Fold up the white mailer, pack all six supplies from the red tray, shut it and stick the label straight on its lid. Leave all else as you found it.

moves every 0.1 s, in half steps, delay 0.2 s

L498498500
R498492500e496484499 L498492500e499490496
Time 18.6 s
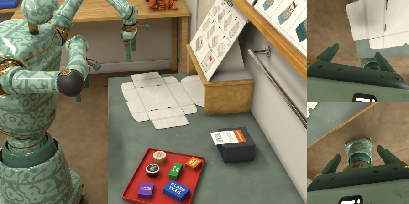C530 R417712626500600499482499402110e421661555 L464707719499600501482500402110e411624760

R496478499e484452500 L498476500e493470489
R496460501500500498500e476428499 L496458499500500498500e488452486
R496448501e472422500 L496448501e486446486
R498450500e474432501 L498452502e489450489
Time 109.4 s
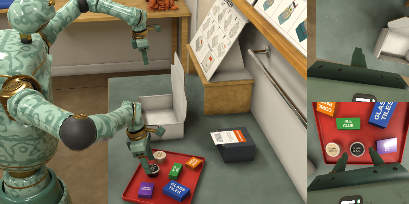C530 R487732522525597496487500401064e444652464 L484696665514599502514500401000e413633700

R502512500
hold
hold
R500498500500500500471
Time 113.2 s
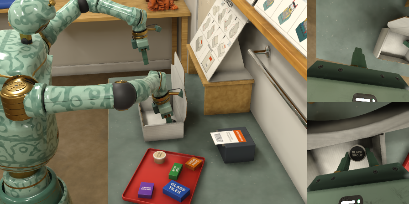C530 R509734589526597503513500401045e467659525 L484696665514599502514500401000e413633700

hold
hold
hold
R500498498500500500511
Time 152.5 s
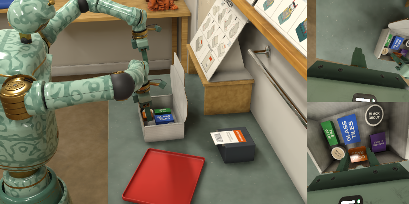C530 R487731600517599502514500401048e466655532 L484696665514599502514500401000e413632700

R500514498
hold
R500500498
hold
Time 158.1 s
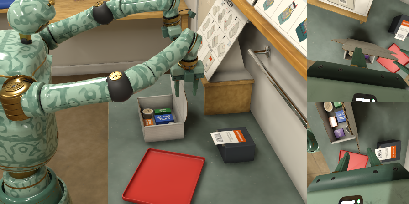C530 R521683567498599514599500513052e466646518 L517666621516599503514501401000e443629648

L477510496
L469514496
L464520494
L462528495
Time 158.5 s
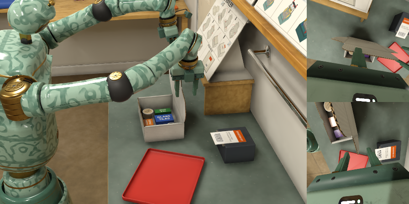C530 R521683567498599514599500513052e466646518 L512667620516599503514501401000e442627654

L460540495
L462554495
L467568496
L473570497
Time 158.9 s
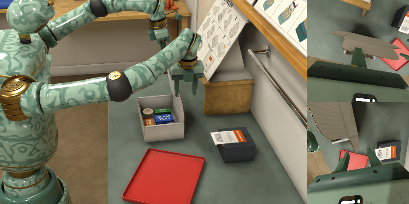C530 R521683567498599514599500513052e466646518 L503671619517599503514501401000e439626663

L477566496
L483564497
L489560498
L496540499
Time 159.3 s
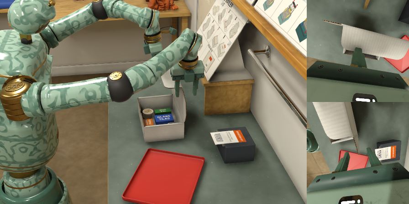C530 R521683567498599514599500513052e466646518 L498685618516599503514500401000e439632669

L498516500
hold
hold
hold
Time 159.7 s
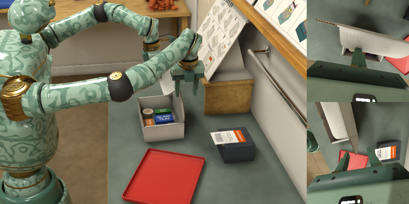C530 R521683567498599514599500513052e466646518 L497690618516599503514500401000e439634670

L502472500
L506440501
R498498500 L516422501
L522422510498500500500
L510444541494500501500
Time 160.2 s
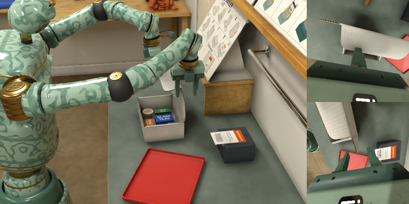C530 R521683567498599514599500513052e466646518 L499682618516599503514501401000e439629667

L489472573492504501510
L485490584492518499507
L491498575494534499505
L507508548498550500500
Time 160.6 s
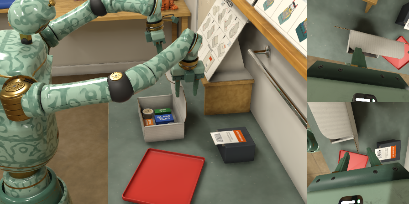C530 R521683567498599514599500513052e466646518 L499672629515599498511496401010e434629676

L516516523502560500518
L521520514504566497500
L523518514504566497508
L521518514504566497500
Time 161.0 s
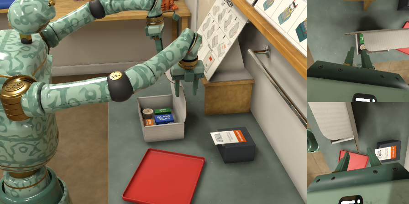C530 R522683567498599514599500513052e466646518 L501674638513599491472494404022e434636680

L521520512504568497508
L521520512504566497500
L521518514504566497509
L521518514503566495500
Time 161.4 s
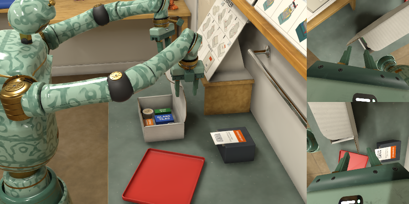C530 R521683567498599514599500513052e466646518 L506678641508599487429496430038e438643676

L521518514503564495505
L516516511504556497500
L512512508504544497500
L507506505504524497500
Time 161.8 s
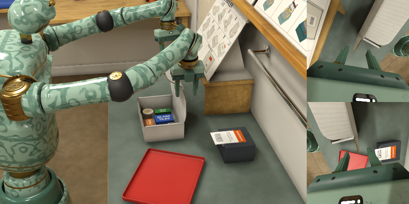C530 R521683567498599514599500513052e466646518 L511682644503599485404499471052e442647670

hold
hold
L498498500
R498502500 L498502500
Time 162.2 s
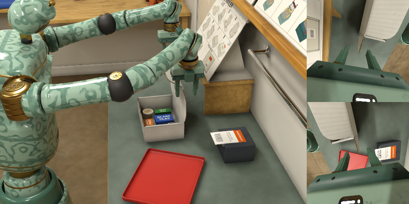C530 R521683567498599514599500513052e466646518 L512684645502599487401500487052e443648668

R500516502500502500500 L495516497500496500500
R503534504498508502497 L490532492498492500497
R503544504498516502500 L493544493498484502500
R500544502499528504464 L498544498499472504500
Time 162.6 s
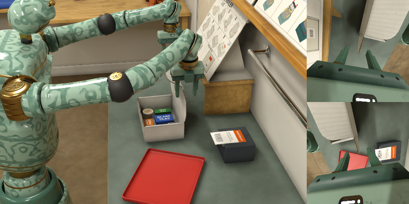C530 R522686567498599514599500512050e467648518 L512686644502599487401500485052e442650670

R500526498499548506500 L498528500499450508465
R498508498500568510500 L496508499498432511500
R488498500498576511500 L489498496498424511500
R480498500498578513500 L480498493498424511500
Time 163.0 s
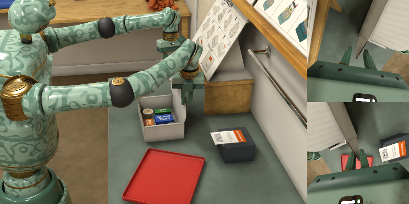C530 R522693568498599514598504483013e467651517 L511694644501599487410496457014e442652672

R474498503498578513500e496480478 L474498491498424511500
R470498505498578513500e494474479 L473498487498422511497
R470498512498576513500 L474500482496422511508
R472498515501576514500 L478500478496422513490
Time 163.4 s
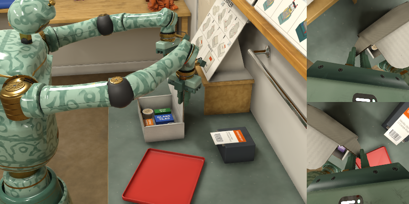C530 R518693568499599513572510431015e466646512 L507694642502599487449490415014e439649677

R477500518501576514500 L484502477496424513500
R482500513498570513529 L487502484496430511533
R494498491498540509500 L492500512495458507500
R505490473501510504500 L496490531496490503500
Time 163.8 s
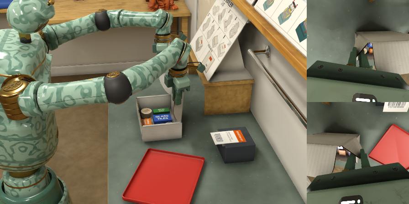C530 R512693572499599514523514404016e465642511 L503693637502599488502488401011e438645678

R508472468502498500500 L499468531
R509456472500498500473 L503454526500502500473
R513464471 L504466532
R516484467500498500473 L505486538500500500467
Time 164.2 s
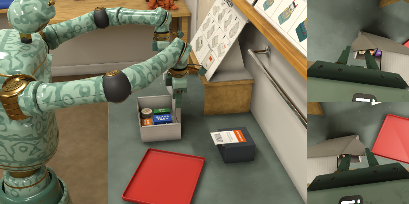C530 R513690566498599514513514402042e464640508 L503690643502599486514486402045e436643680

R516496467 L506496535
R513498471 L505496528
R505498483 L501496516
L499498506
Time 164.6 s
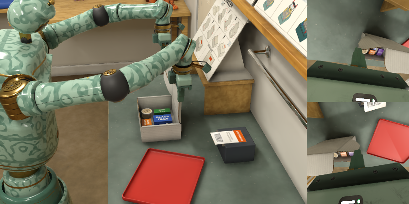C530 R517686560498599514514514402000e464639505 L504687650501599486514486402000e435642681

hold
hold
R499516492500506500500 L502520502500504500500
R496532489500510500500 L506540501500508500500
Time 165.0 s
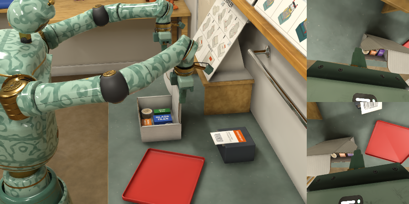C530 R517686558498599514514514402000e464640505 L504686652502599486514486402000e435642681

R494534503 L505534485500506500500
R491522520 L501516469
R480510522 L493506475
R470502516 L487502486
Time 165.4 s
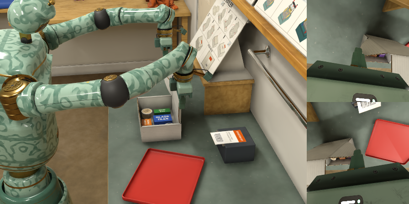C530 R516692559498599514509514401000e464642503 L505693649501599486510486401000e437646680

R468498516499500504500 L486500488498500502500
R469498520499500508500 L485498484499500508500
R466500525499500514500 L479500475499500514500
R462504527499500518500 L473504466497502519500
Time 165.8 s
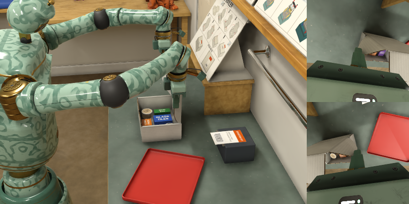C530 R510693563496599513509514401000e464642503 L503693646498599486510486401000e436645680

R467514532498500523500 L475514464498500521500
R476528533498500523500 L481526465498500523500
R485546529499500518500 L491544471497500517500
R492554522 L498556476498500509500
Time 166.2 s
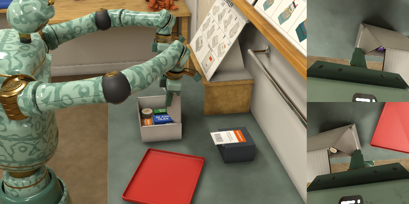C530 R504696569481597512507513401000e465643510 L497696639483597485512487402000e440646674

R484548513500500498500e501516496 L489548484500500500500
R473536507500500490500 L475536488502500489500
R472536503501500482500 L472534493503500481500e473508552
R480540504502500477500 L479540494504500477500
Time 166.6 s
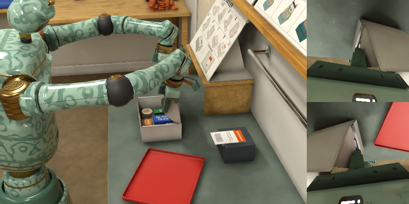C530 R500704572482597513506514401000e466646510 L495705635484597484512486402000e439651676

R486540503500498480500 L487542494504500479500
R488540500497498486500 L487544496503500485500
R482538499497500494500 L481542497
R475534496496500499500 L475536498504502501500
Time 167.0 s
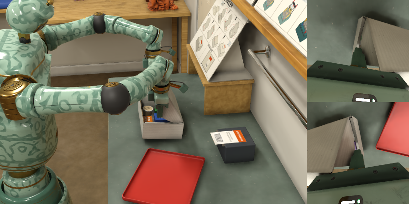C530 R496711572498599515509515402000e464648501 L491711634502599485510485402000e433653686

R479528475490500500500 L477528516511502504500
R487518460484500501500 L480518534515500503500
R480526467 L474526525511500502500
R469540485494500501500 L469542508
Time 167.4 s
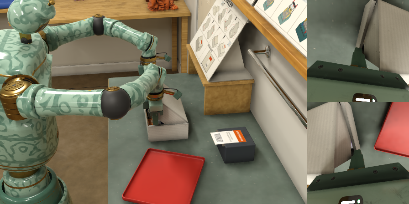C530 R492717567500600509509509401000e464649498 L486717637501600491509491401000e431655689

R466556494 L467556500502498502500
R471558497 L471560499
R484538499 L482538499
R494512499 L494512499
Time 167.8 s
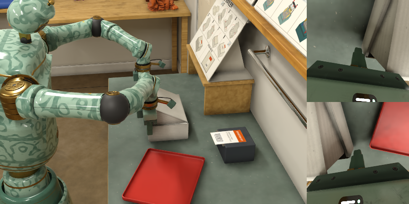C530 R486728565499600507509507401000e463654497 L480728638501600493510493401000e428660692

hold
hold
R513478502 L512478500
R527454503 L527454501
R536436499502494500500 L537432503
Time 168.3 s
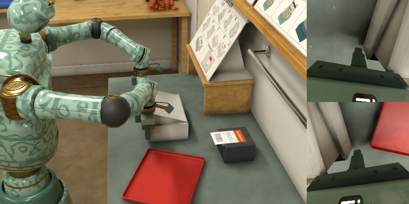C530 R485729565499600507509507401000e463654497 L479729638501600493510493401000e429660692

R540430495506486501510 L537416503500502500510
R530446484511470504508 L522404500500502500507
R514468477515454503506 L506400499502500500506
R507482474518444501500 L497400496
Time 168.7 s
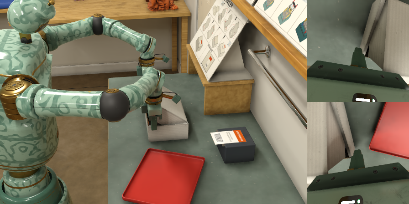C530 R493715565498599510517510402010e463650495 L487713639501600493509493401006e431651689

R506486479518442499516 L496402491502504502519
R511494494517442491500 L500416476502522502500
R518502509517442481515 L505436458502540502522
R521504516516442477500 L506470442502556502500
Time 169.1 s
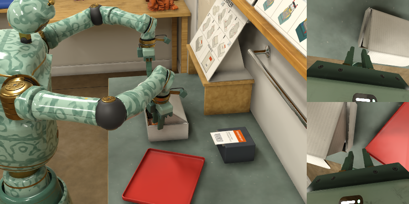C530 R495711560491597520555522419029e461655489 L487692637500600494506494400027e431639685

R521504516516442475515 L508500431502566500523
R520504519516444475500 L507514428502568500500
R518504519518444476514 L509516427502568500522
R517502517518442476500 L509514429502570500500
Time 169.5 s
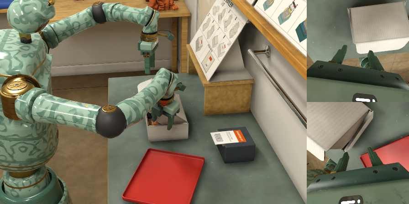C530 R500713564495596529587518454059e461662490 L489687624498600496463495407072e439640674

R517504515516444475509 L508514431502568500514
R513502516512452479500 L505512440500558500500
R510502512511464484500 L504510455500544500500
R505500507506480491500e500504502 L502506475500524500500
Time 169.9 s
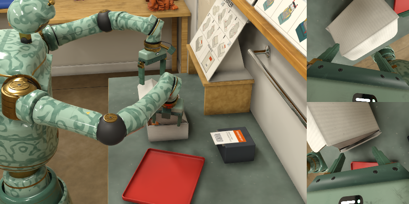C530 R504714568496592539600506496082e461668491 L491690609495600499422496437108e445645661

hold
L498498500500500498500
hold
hold
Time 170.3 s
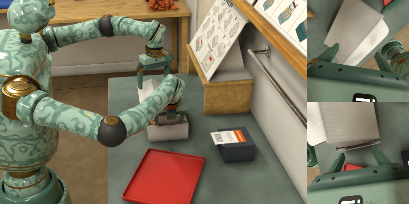C530 R505714569496591542600500509082e461669491 L492692605495600500414495450108e446646658

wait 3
R498500498
hold
R498498500
R498498500
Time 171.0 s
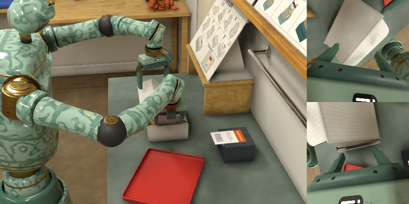C530 R505714569496591542600500509082e461669491 L492691605496600500414496450108e446646658

hold
R499506504
R501518516
R502528520500498500500
R501532514
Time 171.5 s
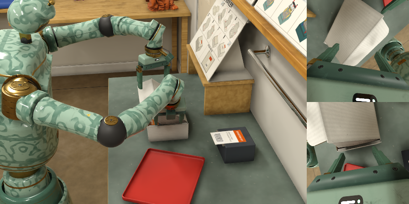C530 R505715569496591542600500509082e461670493 L491691605496600500414496450108e446646658

R499526506
R498512502
hold
hold
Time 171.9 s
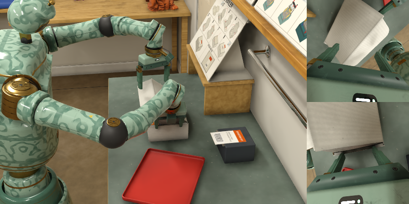C530 R505720572496591542600500510082e461672494 L491691605496600500414496450108e446646658

hold
hold
R500508500 L500516498500500498496
R500512500 L501532496501498496492
R500514500 L501538494501498496500
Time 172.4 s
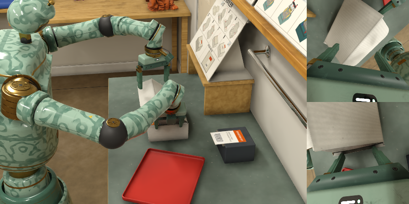C530 R505721572496590542600500510082e461673494 L491693604496600500414497450104e446647659

R500516500 L501536494500500490493
L504530499502500479500
L509524502502500469488
L513526502504500465500
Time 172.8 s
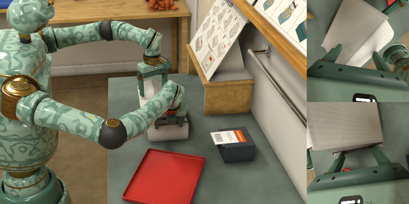C530 R505721572496590543600500510082e461673494 L492700603505600501414505449093e446652661

L515526503504500465477
L514530501502500475500
L514532501500500488495
L506536501501498496497
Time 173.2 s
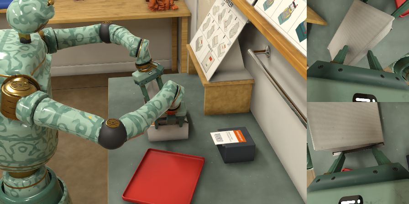C530 R505721572496590543600500510082e461673494 L494706604529596503418526450059e444658666

L496538501500498500510
L488538500499500506500
L482534499498500513519
L477532498498498521500
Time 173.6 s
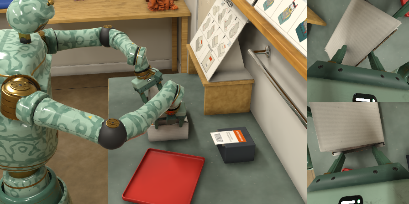C530 R505721572496590543600500510082e461673494 L493713603529596503418527450066e444662666

L478530500497498527500
R498516498 L482534499498500523500
L490536500499500514500
L496524499
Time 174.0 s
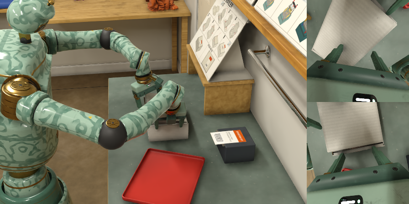C530 R505721572496590543600500510082e461673494 L489719603515599502415514449085e444664665

hold
hold
L498506498
L498510498
L498512500
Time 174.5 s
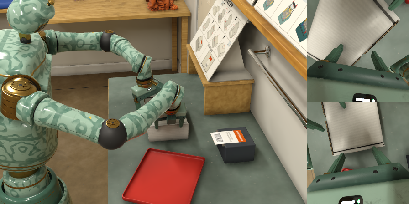C530 R505721572496590543600500510082e461673494 L488722603513599502415512449085e444666664

hold
hold
R498492498 L498484498
R499464496498500498496 L500460502497500505484
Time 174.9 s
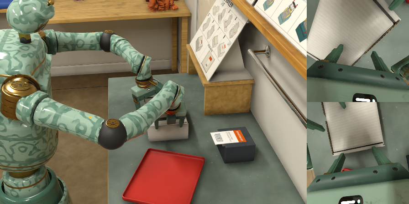C530 R505721572496590543600500510082e461673494 L488722603514599502415513449085e444666664

R510434488498500490500 L509440527498498500500e495472519
R522424474499500482492 L516442552499496496463
R534446461499502474500 L524460577499494492500
R542472452498502468492 L533480590500494490473
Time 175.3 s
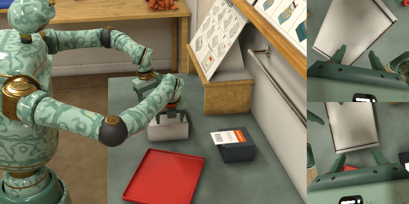C530 R508709569502591542599493510070e461667491 L490712609514599502416513448043e443661669

R545484447498502466500 L536488595500494488500
R545488447499502464493 L533488594500494488484
R545488447499500464500 L527490580500494490500
R545488445499502464492 L519492560501496492500
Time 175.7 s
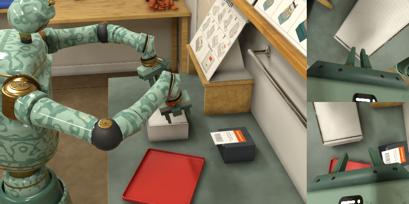C530 R517705558525587541594468509055e457667482 L497708629522598502419519444000e437661681

R547486445499502464500 L512496534
R545486447499502464492
R543486447499502462500
R541486448499502464496
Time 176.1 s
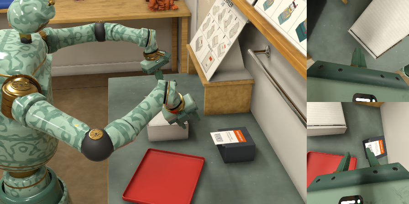C530 R527702547548578541583444509039e451670474 L500708637525597502421522443000e434662685

R534486455499502470500e477504474
R526488465500502476500
R515492481 L498500500
hold
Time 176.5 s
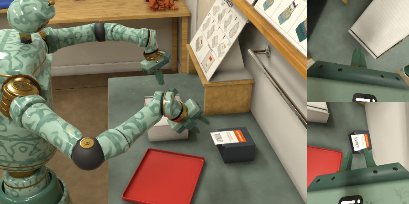C530 R535699538565565540568427509035e446672468 L500707637526597502421522443000e434662685

R500500500500500498500
hold
hold
R500514510502502491500
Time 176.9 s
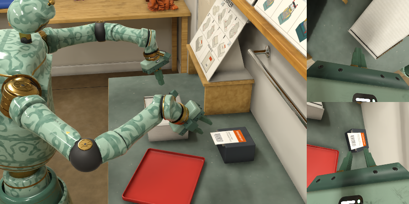C530 R536699537566564540566426509035e445672468 L500708637525597502421522443000e434662685

R501532518502502479500
R503548526503502471500
R504556532506502464500
R506562533505502460500
